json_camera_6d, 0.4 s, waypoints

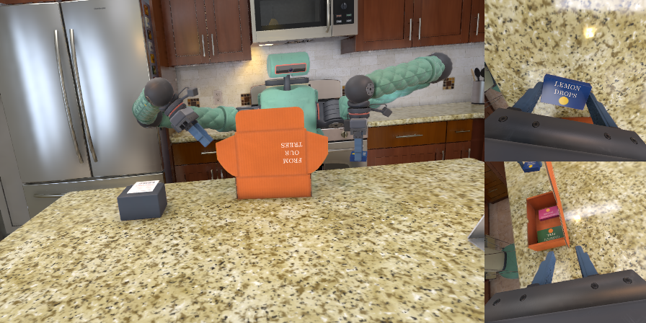R -111 -65 1090, 70 71 11, -12 26 -96, 40. L 382 -25 1141, 8 97 25, -35 26 -90, 81. Base. Camera 1307, -8 -97 -24
{"right": {"position": [-0.111, -0.065, 1.090], "rotation": [0.709, -0.653, -0.266, -0.118, 0.263, -0.958], "gripper": 0.040}, "left": {"position": [0.382, -0.025, 1.141], "rotation": [0.933, 0.019, -0.359, -0.352, 0.258, -0.900], "gripper": 0.081}, "base": [0.000, 0.000, 0.000]}

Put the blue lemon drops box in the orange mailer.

{"right": {"position": [-0.112, -0.064, 1.091], "rotation": [0.708, -0.654, -0.266, -0.118, 0.263, -0.958], "gripper": 0.040}, "left": {"position": [0.238, -0.021, 1.145], "rotation": [0.991, -0.044, -0.129, -0.114, 0.252, -0.961], "gripper": 0.079}, "base": [0.000, 0.000, 0.000]}
